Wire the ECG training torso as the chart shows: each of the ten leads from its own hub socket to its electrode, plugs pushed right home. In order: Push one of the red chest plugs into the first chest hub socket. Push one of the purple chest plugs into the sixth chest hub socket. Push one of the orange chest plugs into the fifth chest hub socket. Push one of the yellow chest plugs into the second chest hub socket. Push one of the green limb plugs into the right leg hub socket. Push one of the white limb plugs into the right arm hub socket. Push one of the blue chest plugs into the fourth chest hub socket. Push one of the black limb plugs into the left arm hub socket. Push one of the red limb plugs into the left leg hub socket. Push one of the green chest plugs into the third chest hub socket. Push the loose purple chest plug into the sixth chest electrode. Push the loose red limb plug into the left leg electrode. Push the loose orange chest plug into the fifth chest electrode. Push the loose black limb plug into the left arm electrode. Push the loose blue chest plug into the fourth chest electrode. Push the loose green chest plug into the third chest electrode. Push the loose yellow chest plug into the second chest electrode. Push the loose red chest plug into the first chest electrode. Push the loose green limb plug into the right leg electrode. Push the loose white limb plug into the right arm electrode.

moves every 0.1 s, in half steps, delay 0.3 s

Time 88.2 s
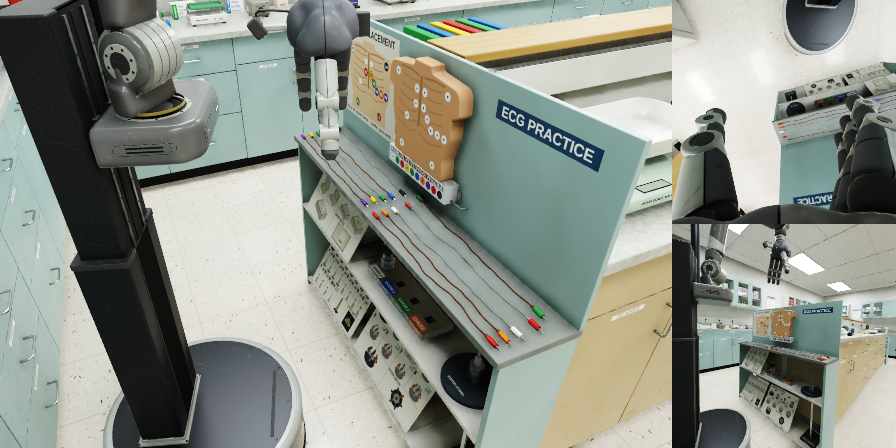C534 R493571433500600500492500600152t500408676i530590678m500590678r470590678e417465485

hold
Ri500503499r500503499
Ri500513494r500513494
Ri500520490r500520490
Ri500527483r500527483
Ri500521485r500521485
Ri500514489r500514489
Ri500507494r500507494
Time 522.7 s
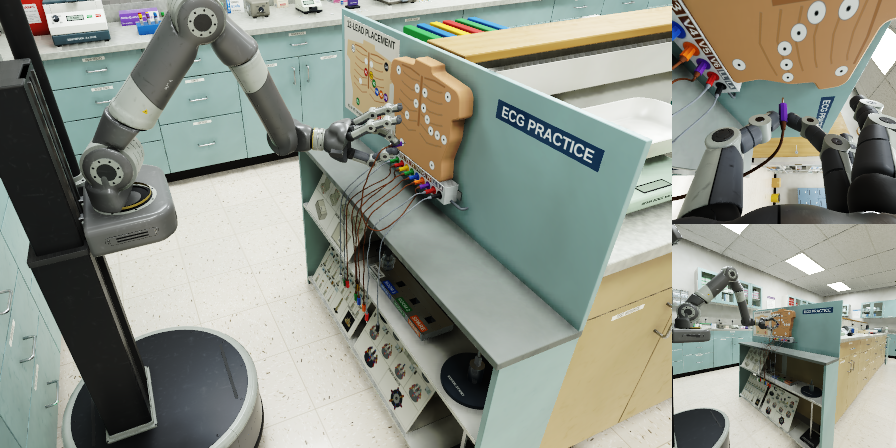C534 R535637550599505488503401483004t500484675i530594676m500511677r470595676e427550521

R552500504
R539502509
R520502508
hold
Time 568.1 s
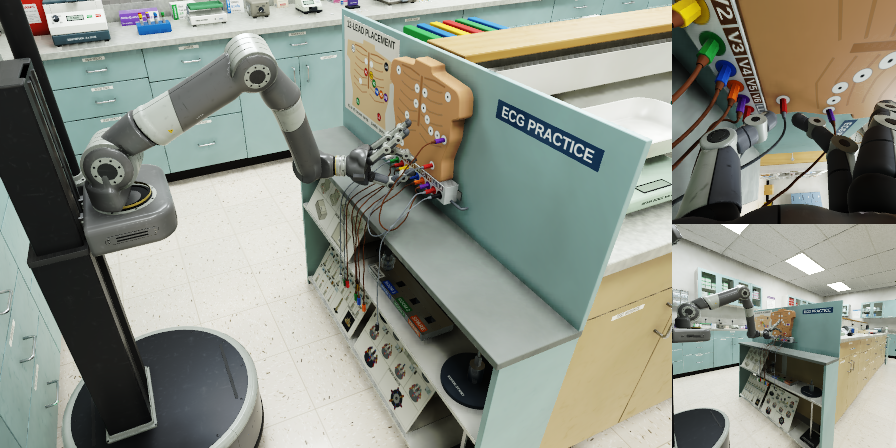C534 R539661565600498492497400491021t500477675i530621661m500522678r470626656e448576529

R399524515471492506500e487494527
R415534511469488510500
R432540509469486510500
R444544509469484510500
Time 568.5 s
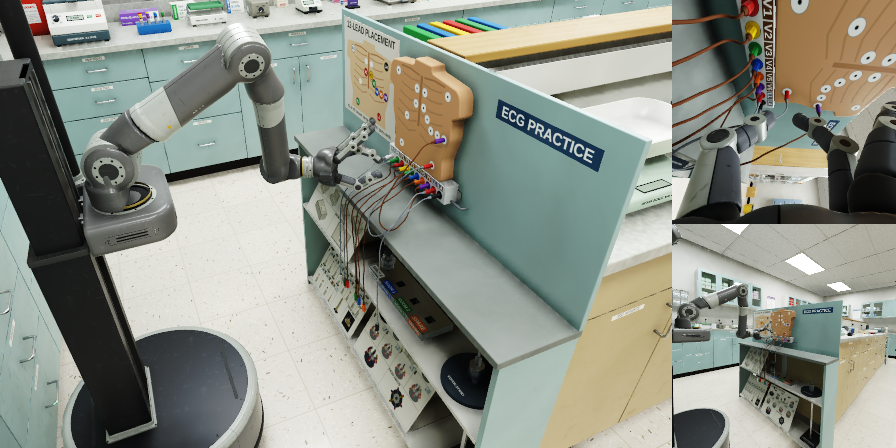C534 R515664569600501498501400510022t500477676i530623658m500522678r470625656e444572534

R450546508468484512500i500502498
R454546506469484514500
R454546506469482514500
R454544506468482512500e500504509
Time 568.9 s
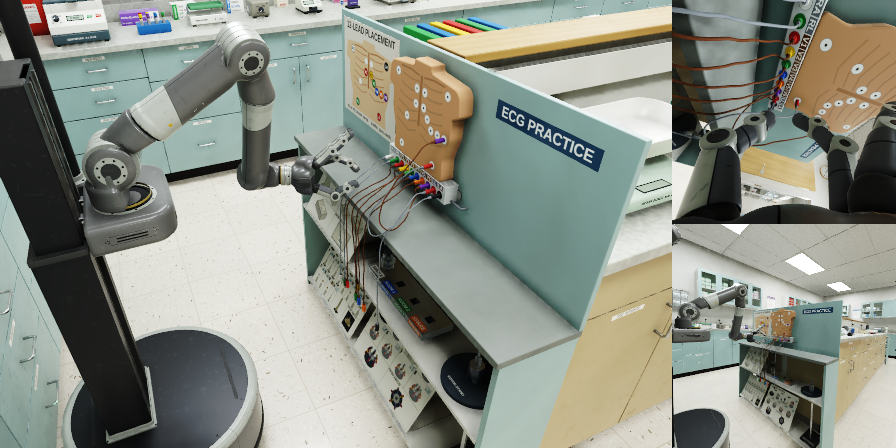C534 R502674571599510508506406534022t500477676i530623658m500522678r470625656e443573538

R455544508471482513500e500504509
R456546507471482513500e498504513
R458546506470482511500e497504515
R466546504472480510500e499504512
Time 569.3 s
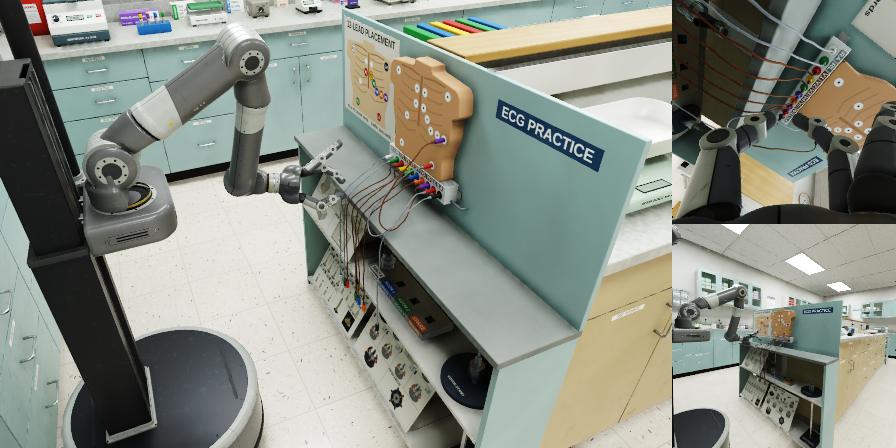C534 R492684573596522518508418556022t500477676i530623659m500522678r470625656e443574540

R472548503472476510500e501506506
R485548501473476509500
R494546501475474509500
R497546499477472508500
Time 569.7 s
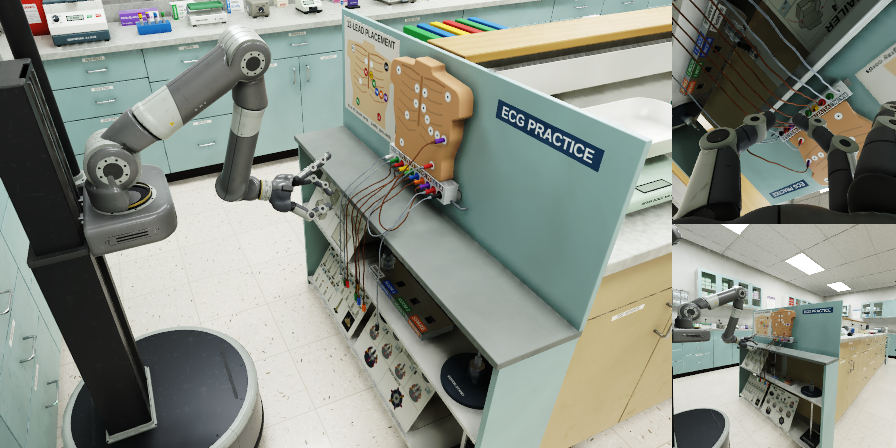C534 R484695574590534526503434575022t500477676i530623659m500522678r470625656e443576543

R499546498477470508500
R502544499477470508500
R502544499477472508500
R502544499477472508500
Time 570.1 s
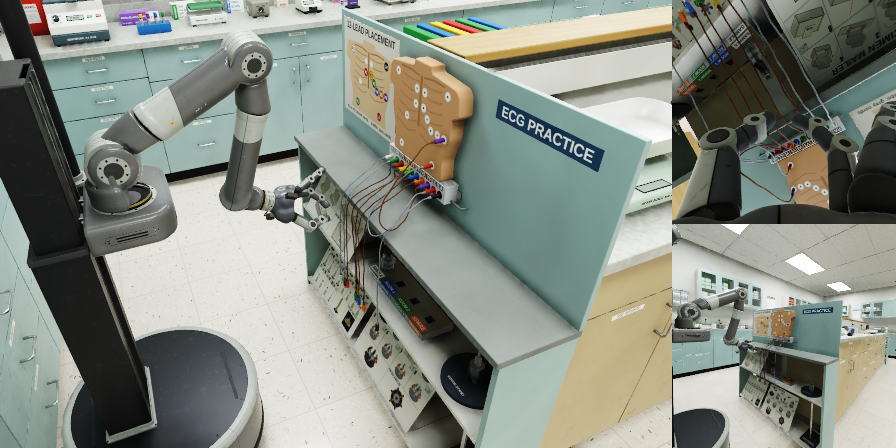C534 R483706575582544537489449585022t500477676i530623659m500522678r470625656e444578544

R502544499477472508500
R504542498476472506500
R504542498476470506500
R502544499477470508500
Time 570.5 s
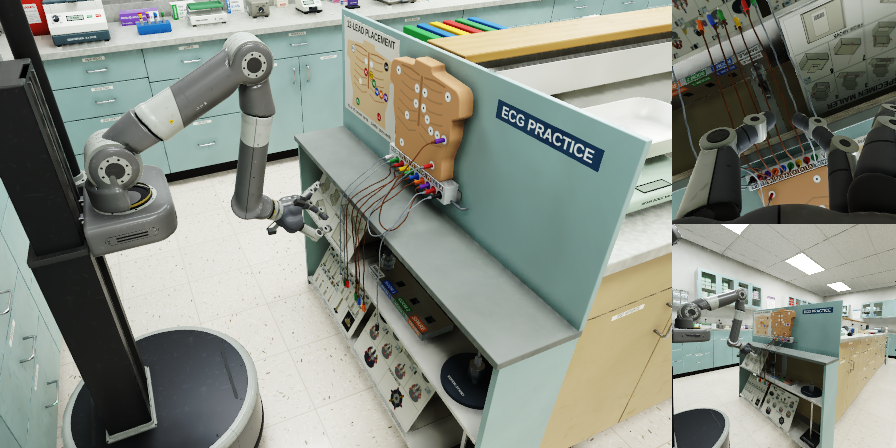C534 R483716575570555545472464589022t500477676i530623659m500522678r470625656e444580547

R502544499477472508500
R503544501477472508500
R503544501476472506500
R504548500476472506500
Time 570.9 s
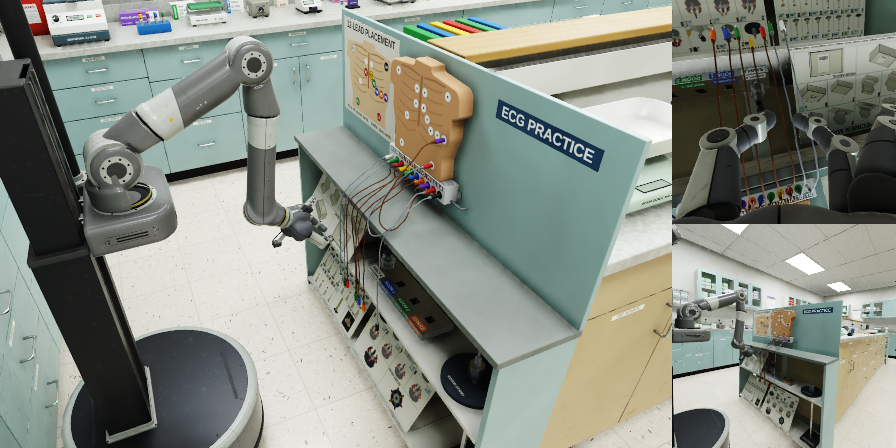C534 R483726575557566549452478585022t500477676i530623659m500522678r470625656e443582551

R505552502476472506500
R510560502478472505500
R513572500480472504500
R521584498481472503500
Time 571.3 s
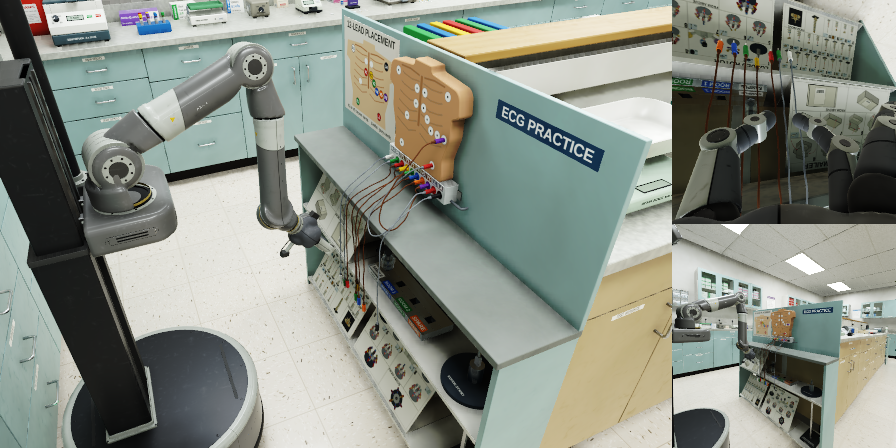C534 R484738575543577547435491575022t500477676i530623659m500522678r470625656e443587557

R526588498483476502500
R521574498487482500500
R515552499493488499500
R507524501497494499500
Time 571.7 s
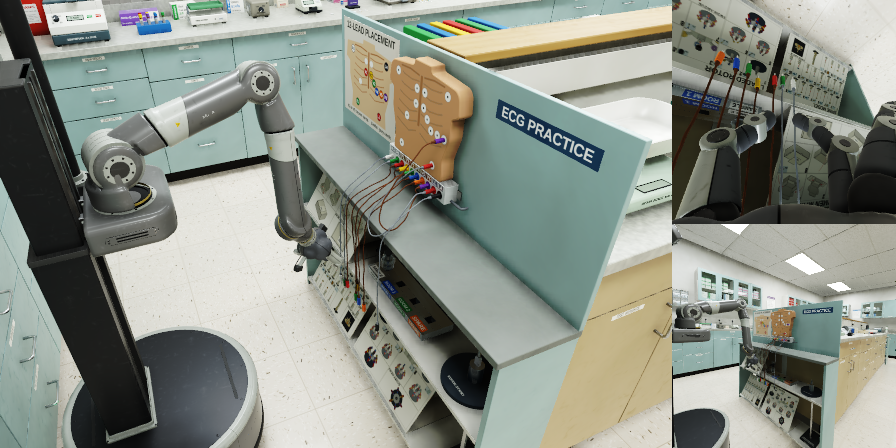C534 R488756575532584543420499561022t500477676i530623659m500522678r470625656e446602561

hold
hold
hold
hold
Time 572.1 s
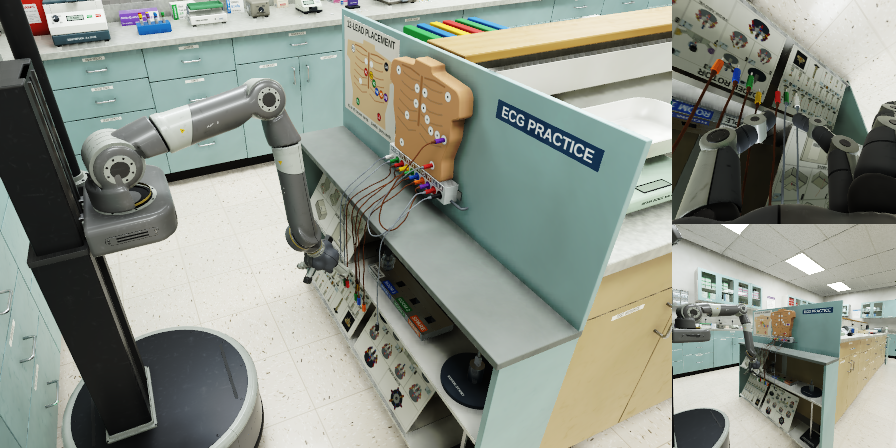C534 R490763574530586542417502555022t500477676i530623659m500522678r470625656e447609562

R508510485
R517520468
R528532449
R536540436499500498500
R540546425
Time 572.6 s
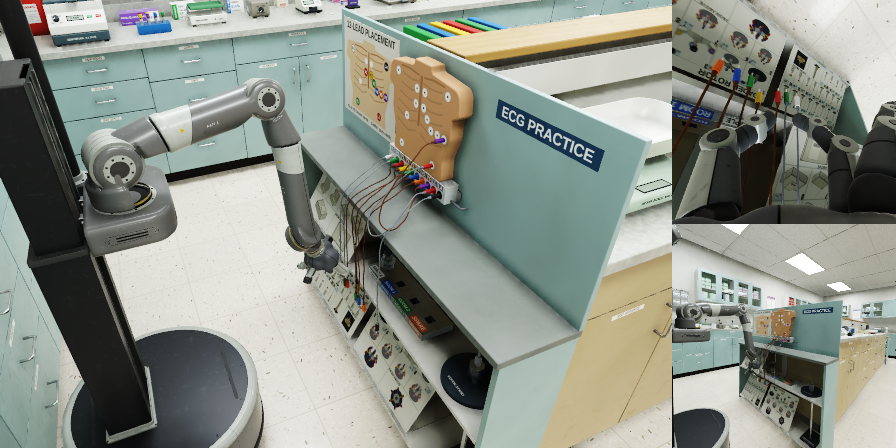C534 R491765572530586542417502556022t500477676i530623659m500522678r470625656e449611560

R541546424
R539544432
R536538447
R532528474497502499500
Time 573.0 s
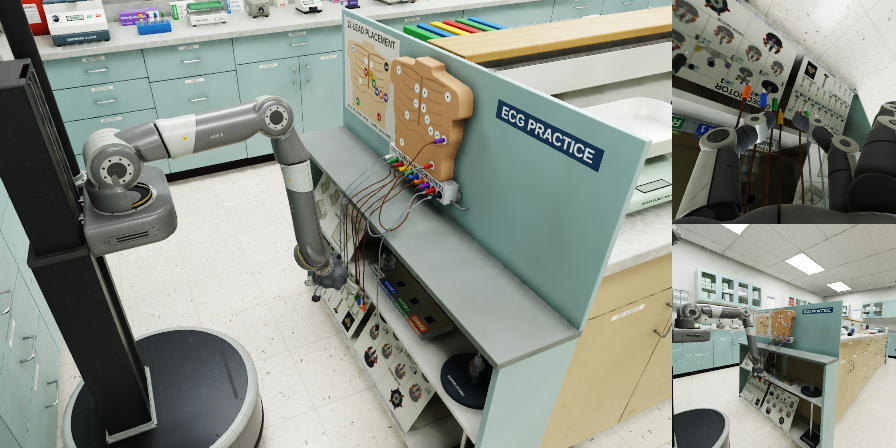C534 R499774558530586541417503556022t500477676i530623659m500522678r470625656e455622549

R529516503
R527508522
R523508526500500500500
R519506528
